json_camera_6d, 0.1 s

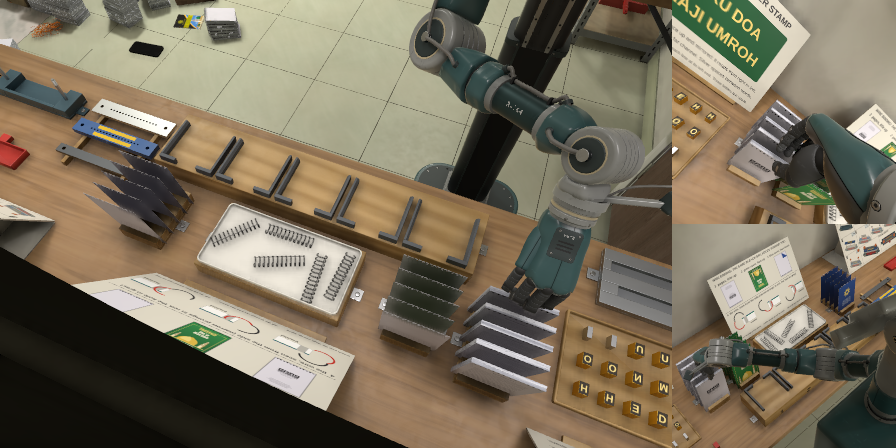R 302 98 665, 0 46 89, -37 82 -43, 14, tips 15 32 124, 21 61 125, 4 61 125, -12 62 122, -28 64 109. Base. Camera 817, 1 -49 -87
{"arm": {"position": [0.302, 0.098, 0.665], "rotation": [0.930, 0.327, -0.169, -0.368, 0.824, -0.431], "gripper": 0.014, "thumb": [0.015, 0.032, 0.124], "index": [0.021, 0.061, 0.125], "middle": [0.004, 0.061, 0.125], "ring": [-0.012, 0.062, 0.122], "little": [-0.028, 0.064, 0.109]}, "base": [0.000, 0.000, 0.000]}

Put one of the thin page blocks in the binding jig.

{"arm": {"position": [0.302, 0.101, 0.669], "rotation": [0.928, 0.330, -0.171, -0.372, 0.823, -0.430], "gripper": 0.014, "thumb": [0.015, 0.032, 0.125], "index": [0.021, 0.061, 0.125], "middle": [0.004, 0.062, 0.125], "ring": [-0.012, 0.062, 0.122], "little": [-0.028, 0.064, 0.109]}, "base": [0.000, 0.000, 0.000]}
